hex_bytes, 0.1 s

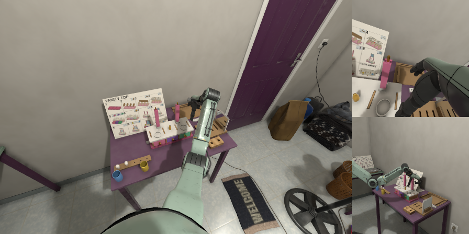R 104 595 686, -24 97 4, 0 -4 100, 115, tips 20 -13 147, 30 125 149, 7 125 150, -13 48 80. Base. Head -23 43. Camera 805, 0 69 73, 100 0 0

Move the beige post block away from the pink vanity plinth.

7677AE84E7F17D78DE000800800800800800800800800800800800800800800800800800
